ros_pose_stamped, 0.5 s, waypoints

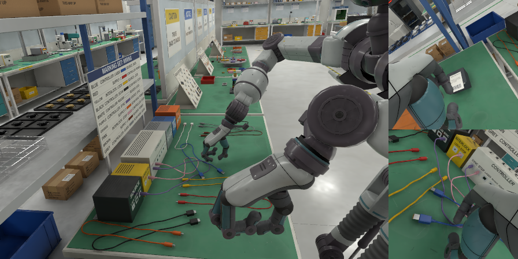R 579 -242 27, -1 0 -100, 93 38 -1, 10, tips 24 36 133, 26 80 135, 9 54 93. L 467 493 309, 0 1 -100, -98 -18 -1, 10, tips 24 -37 133, 26 -80 135, 9 -54 93. Base. Camera 495 863 675, 14 -90 -40, -99 -14 -5
right_pose: {position: {x: 0.5794, y: -0.2420, z: 0.0272}, orientation: {x: -0.558, y: -0.830, z: 0.003, w: 0.003}}
right_gripper: {position: 0.0103}
right_thumb: {thumb_x: 0.0240, thumb_y: 0.0364, thumb_z: 0.1333}
right_index: {index_x: 0.0260, index_y: 0.0801, index_z: 0.1352}
right_middle: {middle_x: 0.0087, middle_y: 0.0542, middle_z: 0.0930}
left_pose: {position: {x: 0.4669, y: 0.4934, z: 0.3086}, orientation: {x: -0.767, y: 0.642, z: 0.000, w: 0.004}}
left_gripper: {position: 0.0096}
left_thumb: {thumb_x: 0.0240, thumb_y: -0.0371, thumb_z: 0.1329}
left_index: {index_x: 0.0262, index_y: -0.0798, index_z: 0.1354}
left_middle: {middle_x: 0.0087, middle_y: -0.0544, middle_z: 0.0933}
base: {forward: 0.0000, left: 0.0000, turn_left: 0.000}

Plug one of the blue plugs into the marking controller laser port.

right_pose: {position: {x: 0.5775, y: -0.2283, z: 0.0645}, orientation: {x: -0.540, y: -0.842, z: 0.001, w: -0.003}}
right_gripper: {position: 0.0106}
right_thumb: {thumb_x: 0.0242, thumb_y: 0.0362, thumb_z: 0.1334}
right_index: {index_x: 0.0257, index_y: 0.0803, index_z: 0.1356}
right_middle: {middle_x: 0.0087, middle_y: 0.0542, middle_z: 0.0931}
left_pose: {position: {x: 0.4668, y: 0.4933, z: 0.3087}, orientation: {x: -0.767, y: 0.642, z: 0.000, w: 0.004}}
left_gripper: {position: 0.0092}
left_thumb: {thumb_x: 0.0240, thumb_y: -0.0369, thumb_z: 0.1330}
left_index: {index_x: 0.0262, index_y: -0.0799, index_z: 0.1354}
left_middle: {middle_x: 0.0087, middle_y: -0.0544, middle_z: 0.0934}
